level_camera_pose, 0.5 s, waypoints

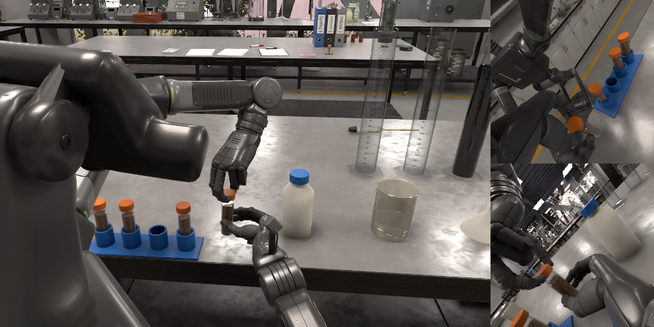R -31 491 719, -80 9 59, 59 0 80, 20, tips 16 27 125, 23 63 125, 6 62 124, -10 43 56, -22 42 51. L -37 423 722, 0 100 0, 56 0 83, 23, tips 17 -28 124, 24 -66 125, 6 -66 124, -10 -43 56, -22 -42 51. Camera 568, 0 44 90, 100 0 0
R492623430420509559559500580020t500500500i500500500m500500500r500500500l500500500 L491606431500600500556500583023t500500500i500500500m500500500r500500500l500500500

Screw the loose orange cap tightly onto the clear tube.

R492622430419509558559500581029t500495500i500504500m499504499l501500500 L491606431500600500557500582008t496483495i499510498m501507498
